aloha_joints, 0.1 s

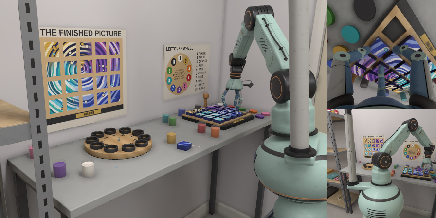R joints 53 39 88 9 49 -147, 324 -446 917, 0 1 -100, 1 100 1, 60, tips 0 -37 146, 32 19 147, -34 19 147. Torso joints 279. Base. Camera -167 1119 1297, 50 -83 -25, -85 -52 2
[0.922, 0.678, 1.540, 0.150, 0.856, -2.574, 0.42, 0.000, -0.037, 0.146, 0.032, 0.019, 0.147, -0.034, 0.019, 0.147, 0.279, 0.000, 0.000, 0.000]

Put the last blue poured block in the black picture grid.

[0.880, 0.603, 1.654, 0.142, 0.813, -2.380, 0.43, 0.000, -0.038, 0.146, 0.033, 0.019, 0.146, -0.035, 0.019, 0.147, 0.279, 0.000, 0.000, 0.000]
